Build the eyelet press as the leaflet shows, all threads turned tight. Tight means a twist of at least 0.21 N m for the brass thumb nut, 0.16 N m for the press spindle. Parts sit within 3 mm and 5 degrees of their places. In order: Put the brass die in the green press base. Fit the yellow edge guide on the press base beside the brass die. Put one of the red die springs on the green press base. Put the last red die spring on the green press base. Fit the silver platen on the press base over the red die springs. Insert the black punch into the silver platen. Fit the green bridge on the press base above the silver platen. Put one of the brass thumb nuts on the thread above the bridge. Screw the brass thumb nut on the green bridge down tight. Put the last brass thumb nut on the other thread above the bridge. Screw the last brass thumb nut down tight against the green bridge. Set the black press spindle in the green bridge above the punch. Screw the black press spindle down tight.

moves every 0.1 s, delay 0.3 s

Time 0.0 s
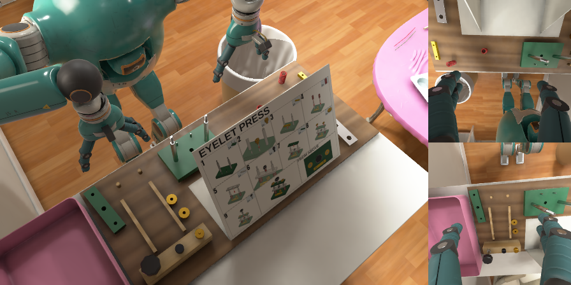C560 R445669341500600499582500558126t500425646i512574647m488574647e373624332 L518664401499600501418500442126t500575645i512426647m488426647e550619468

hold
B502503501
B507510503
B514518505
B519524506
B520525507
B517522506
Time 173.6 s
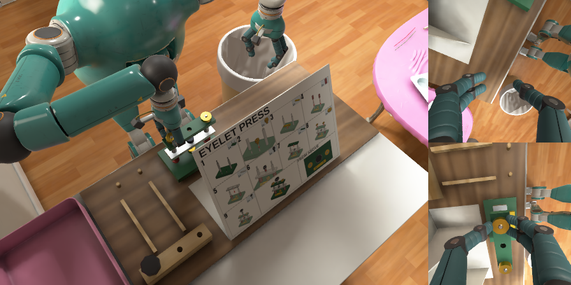C560 R475684359500600499453501588020t500481645i512519647m488518646e408632327 L535674418500600501415499553046t500532645i512469646m488469646e568625485

R499500500500556500500
R499500500500556500500e499490504
R499500500500555500500
R500500501501556500500
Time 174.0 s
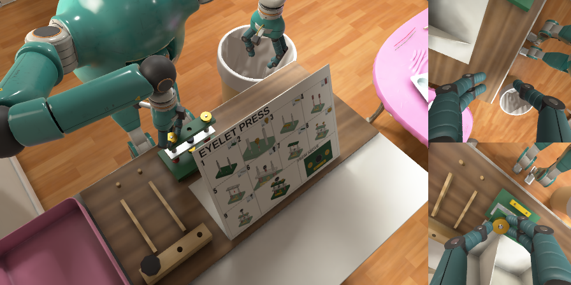C560 R474684359501600499535501594020t500481646i512519647m488518647e407629328 L535674418500600501415499553046t500532645i512469646m488469646e568624485

R500500501501556500500e498490504
R500500500500555500500
R500500501500555500500
R500500500500556500500
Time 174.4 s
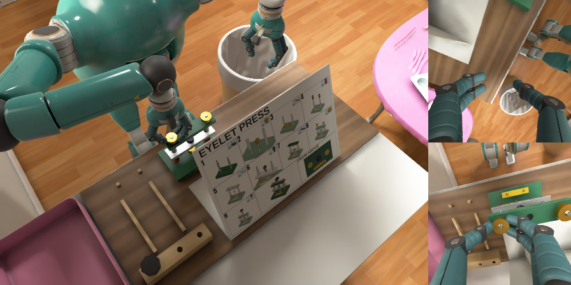C560 R474684359500600500593500536020t500481646i512519647m488518647e406625330 L535674418500600501415499553046t500532645i512469646m488469646e568625485

R500500500500556500500e499489505
R500500500500556500500
R500500500500555500500
R500500500500555500500e499490505
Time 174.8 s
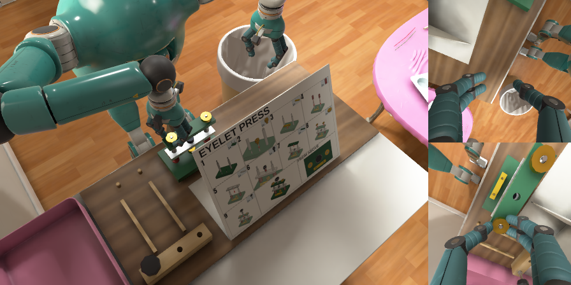C560 R474684359501600500589499455020t500481646i512519647m488518647e405622331 L535674418500600501415499553046t500532645i512469646m488469646e568625485

R500500500500555500500
R500500499500556500500
R500500499500556500500e500489506
R500500499500555500500
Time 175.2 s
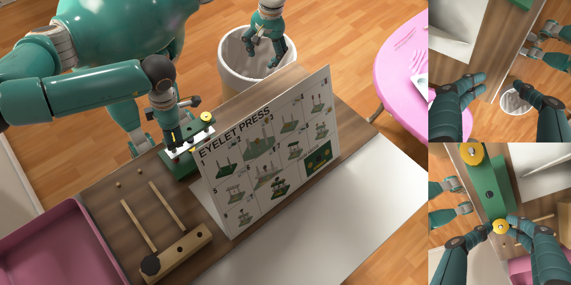C560 R474684360501600500526499403020t500481646i512519647m488518647e405617333 L535674418500600501415499553046t500532645i512469646m488469646e568625485

R500500499500551500500
R500500499500533500500
hold
hold
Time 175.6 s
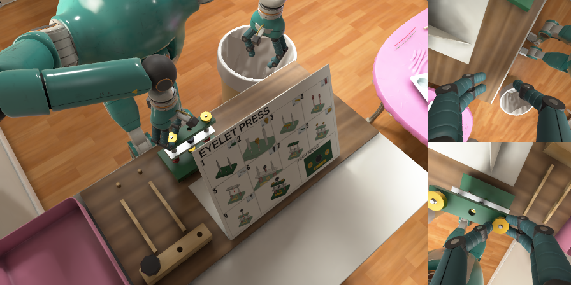C560 R475684360501600499446500416020t500481646i512519647m488517647e405613336 L535674418500600500415499553046t500532645i512469646m488469646e568625485

hold
R499500500500498500500t500506498i500495499m500496499
R499500500500492500500t500499500i500499500m500499500
R499499500500473501500t500498500i500501500m500502500e500503498
R499499500500453501500t500498500i500503500m500503500
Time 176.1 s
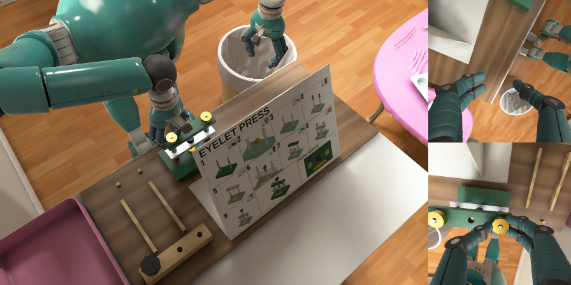C560 R475684360501600499431500428020t500481646i512519647m488517647e405612336 L535674418500600501415499553046t500532645i512469646m488469646e568625485

R499500500500445500500t500497500i500504500m500505500e499509495
R499500500500444499500t500494500i500506500m500507500
R499500500500443500500i500504500
R500500500500443500500t500497500e502508496
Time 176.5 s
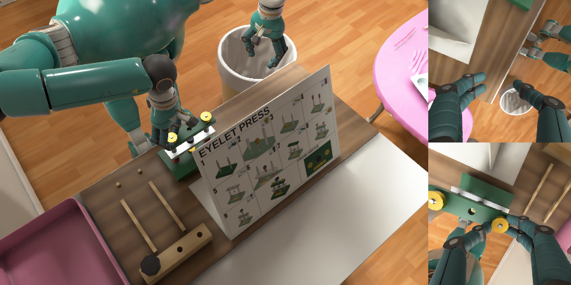C560 R474684360500600499464499407024t500478646i512520647m488519647e405614335 L535674418500600501415499553046t500532645i512469646m488469646e568625485

R500500500500443500500m500501500
R500500500500443500500
R500501499500443500500e501509496
R500500499500443500500
